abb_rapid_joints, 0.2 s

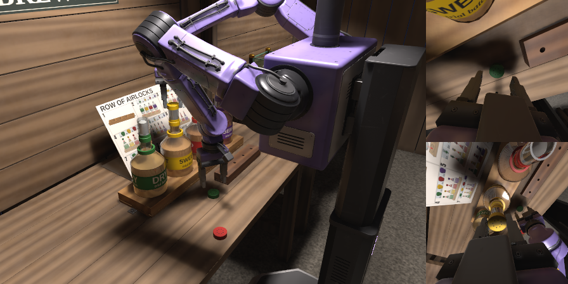R joints 130 -8 48 74 -10 -80 129, 501 67 296, 0 0 -100, -79 -61 0, 40. L joints 117 7 34 123 -81 -39 79, 331 80 61, 0 0 -100, -54 -84 0, 62. Torso joints 746. Base. Camera -190 795 671, 52 -72 -46, -81 -58 -1
T_ROB_R: MoveAbsJ [129.9,-8.4,48.2,73.6,-10.5,-80.2,129.0], vmax, fine, tool0;
T_ROB_R: g_MoveTo 39.7;
T_ROB_L: MoveAbsJ [116.6,7.4,34.5,122.7,-80.7,-39.0,78.9], vmax, fine, tool0;
T_ROB_L: g_MoveTo 62.5;
Set_torso [745.6];
Set_base [0.0,0.0,0.0];

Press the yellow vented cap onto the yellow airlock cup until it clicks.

T_ROB_R: MoveAbsJ [130.1,-8.4,48.3,73.6,-10.4,-80.4,129.0], vmax, fine, tool0;
T_ROB_R: g_MoveTo 0.0;
T_ROB_L: MoveAbsJ [116.1,7.1,34.2,122.4,-81.4,-38.7,79.3], vmax, fine, tool0;
